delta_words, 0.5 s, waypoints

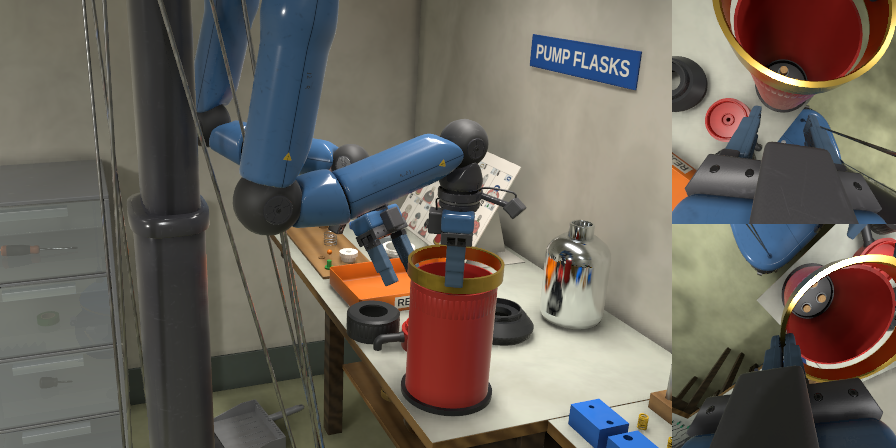R 201 482 1128, 0 100 0, 19 0 98, 7. L 129 539 1282, 43 82 -38, -66 0 -75, 59. Base. Camera 735, 1 33 94, 100 -2 0

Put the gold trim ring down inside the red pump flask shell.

R down 9 tipaway 0 close 7 L right 8 up 1 near 7 tipaway 0 B500500500
